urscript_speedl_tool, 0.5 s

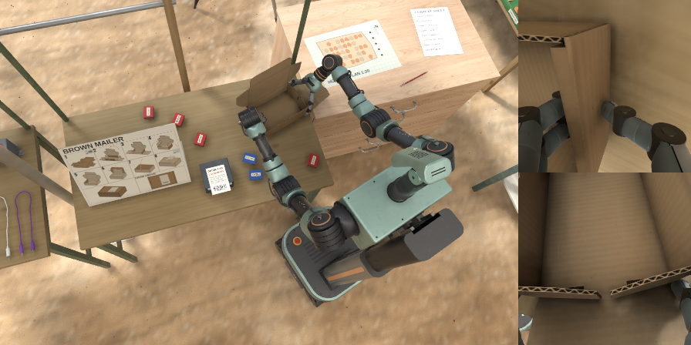R 260 1576 889, -56 75 -35, -51 3 86, 126, tips 0 -86 139, 12 84 141, -12 75 146. L 71 1568 755, 12 94 32, -82 28 -49, 4, tips 0 4 143, 12 -18 144, -12 -17 144. Base. Camera 1601, 6 95 32, 100 -6 0

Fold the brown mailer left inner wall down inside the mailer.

speedl(in_tool([0.000, 0.000, 0.001, 0.00, 0.00, 0.00]), a=5) # right
rq_move(0) # right
set_thumb([0.000, -0.039, -0.031]) # right
set_index([0.000, 0.037, -0.027]) # right
set_middle([0.000, 0.053, -0.035]) # right
speedl(in_tool([0.000, 0.000, 0.000, 0.00, 0.00, 0.00]), a=5) # left
rq_move(255) # left
set_thumb([0.000, 0.000, 0.000]) # left
set_index([0.000, 0.000, 0.000]) # left
set_middle([0.000, 0.000, 0.000]) # left
set_base([0.000, 0.000, 0.000])
